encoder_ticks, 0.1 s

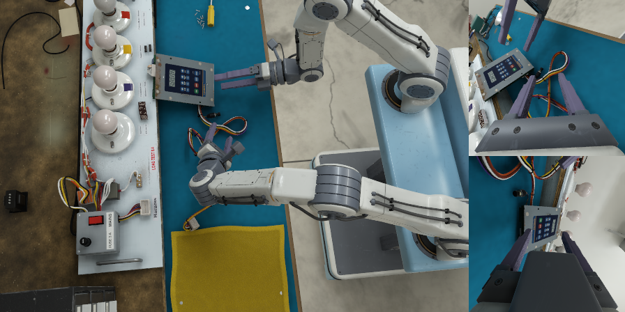R joints 21 50 140 -19 -85 -101, 756 -284 950, 97 -3 -25, 25 12 96, 64. L joints -15 62 67 58 66 21, 771 -137 933, -19 -75 -63, -68 57 -46, 48. Torso joints 720. Camera 797 260 2021, -5 -29 -96, -100 9 2
2288,2617,3644,1832,1080,901,64,1882,2752,2814,2705,2800,2289,48,720

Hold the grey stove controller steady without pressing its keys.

2325,2690,3622,1799,997,873,64,1877,2783,2821,2836,2803,2320,48,720
